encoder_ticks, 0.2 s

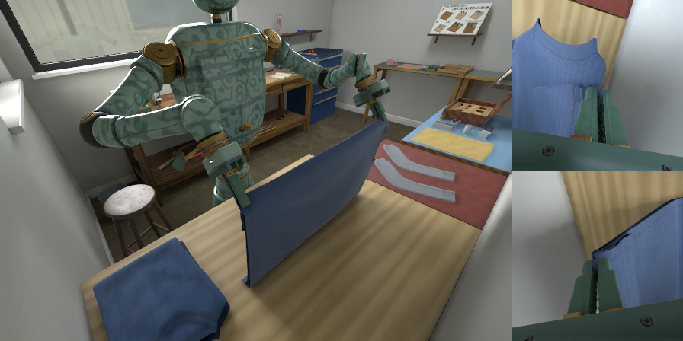R joints 53 57 -48 107 74 -88 -23, 550 -327 348, 60 0 -80, -80 0 -60, 5. L joints 43 46 -32 107 71 -101 -24, 554 309 350, 61 0 -79, 79 0 61, 4. Torso joints 484. Base. Camera 872 -544 692, -64 52 -56, 65 75 -5
2650,2696,1497,3266,2894,1047,1790,5,2537,2569,1684,3271,2858,894,1780,4,484,0,0,2048

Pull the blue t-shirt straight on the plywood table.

2643,2667,1494,3220,2854,1084,1759,6,2537,2545,1677,3224,2813,939,1740,0,484,0,0,2048
